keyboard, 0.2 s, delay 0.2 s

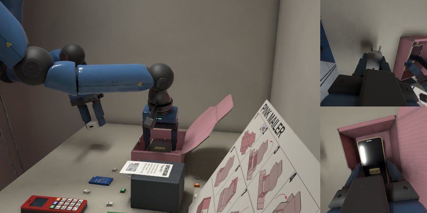R 12 377 1063, 4 95 31, 99 1 -14, 69. L -197 346 1159, 30 95 -3, 90 -30 -31, 37. Base. Camera 1233, 1 24 97, 100 -3 0

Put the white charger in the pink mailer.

R> a1 f8 x8 L> x8
